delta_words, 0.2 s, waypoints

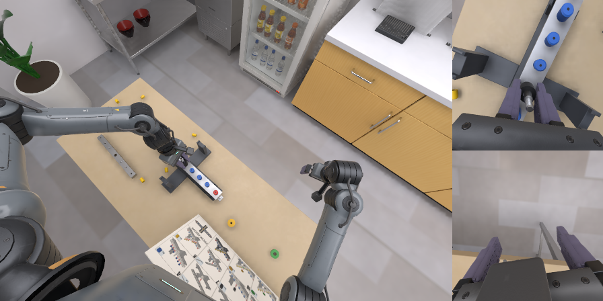R 351 723 172, 9 98 19, 90 0 -44, 94. L -175 750 238, 23 97 -12, -45 0 -89, 25. Base. Head 26 69. Camera 1686, 0 93 36, 100 0 0

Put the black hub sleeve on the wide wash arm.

R right 0 L tipaway 0 open 17 B500500500
